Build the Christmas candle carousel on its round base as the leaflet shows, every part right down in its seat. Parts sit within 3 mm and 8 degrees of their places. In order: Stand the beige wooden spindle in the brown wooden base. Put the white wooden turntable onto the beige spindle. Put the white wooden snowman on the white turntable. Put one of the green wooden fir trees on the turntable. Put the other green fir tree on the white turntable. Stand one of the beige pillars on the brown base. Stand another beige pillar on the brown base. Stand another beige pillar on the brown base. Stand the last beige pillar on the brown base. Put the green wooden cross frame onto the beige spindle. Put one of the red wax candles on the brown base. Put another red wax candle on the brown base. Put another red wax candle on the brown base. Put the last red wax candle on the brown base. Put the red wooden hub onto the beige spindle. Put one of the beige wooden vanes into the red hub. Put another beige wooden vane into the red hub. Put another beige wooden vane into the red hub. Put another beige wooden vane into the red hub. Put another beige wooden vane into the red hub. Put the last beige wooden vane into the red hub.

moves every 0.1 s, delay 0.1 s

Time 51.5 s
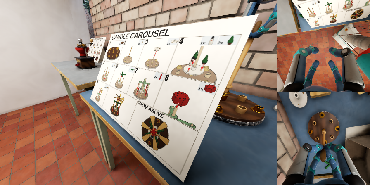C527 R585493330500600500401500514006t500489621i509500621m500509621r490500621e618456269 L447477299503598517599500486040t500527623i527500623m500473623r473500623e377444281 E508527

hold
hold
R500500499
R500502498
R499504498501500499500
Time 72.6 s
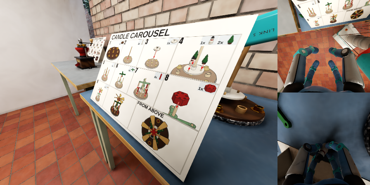C527 R536550343470593522510526404017t500486624i515500623m500516624r484500623e601479282 L447477299503598517599500486040t500527623i527500623m500473623r473500623e377444281 E508527

R506462503500516500500
R511457504500524500500
R516458502500528500500
R519462498500529500500t500510495i488500494m500486493
R520468490500529500500t500511495i487500494m500484492r515500493
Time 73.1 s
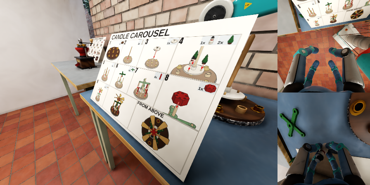C527 R541531345479593531477526406017t500486624i515500623m500516624r484500623e604466280 L447477299503598517599500486040t500527623i527500623m500473623r473500623e377444281 E508527

R520473482500529500500t500512494i485500493m500482491r516500492
R520479476500529500500t500513493i484500492m500482490r517500491
R520484473500530500500
R522490472500530500500e511483488
R525495473500529500500
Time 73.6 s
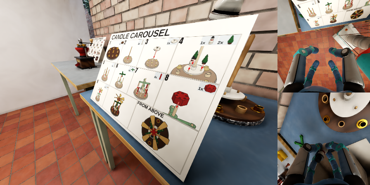C527 R553518335499593538431527433017t500486623i515500623m500516623r485500623e611454274 L447477299503598517599500486040t500527623i527500623m500473623r473500623e377444281 E508527

R529502477499529500500
R534510482499530500500
R536518488500528500500
R534522493500525500500
R525521497500518500500
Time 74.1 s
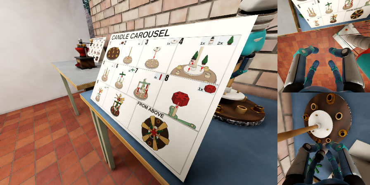C527 R570522324519593533406526480017t500486623i515500623m500516623r485500623e618453268 L447477299503598517599500486040t500527623i527500623m500473623r473500623e377444281 E508527

R513517500500510500500
R505510500500504499500
hold
R500500499500500500500
hold
